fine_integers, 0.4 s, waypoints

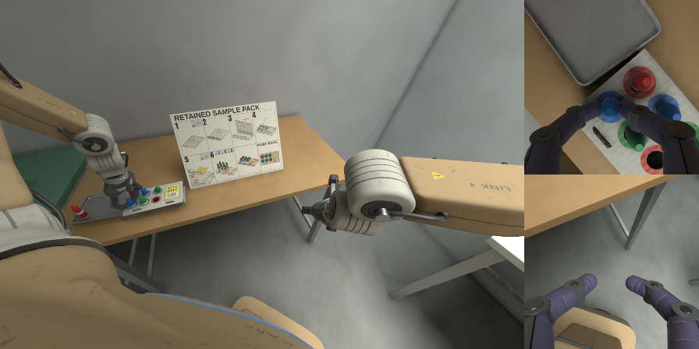R 422 11 126, 52 15 -84, 28 -96 1, 28, tips 0 -23 146, 0 22 146. L 217 630 54, -5 29 -96, 99 10 -2, 13, tips 0 14 146, 0 -16 146. Base. Camera 94 40 570, 63 31 -71, 44 -90 0
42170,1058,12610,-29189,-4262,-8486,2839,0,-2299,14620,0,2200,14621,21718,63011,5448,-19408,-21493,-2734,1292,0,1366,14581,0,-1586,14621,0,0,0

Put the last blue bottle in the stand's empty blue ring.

42177,1056,12610,-29171,-4346,-8494,2943,0,-2318,14613,0,2232,14630,21733,62991,5527,-19414,-21497,-2741,2278,0,2049,14603,0,-2171,14645,54,-7,5
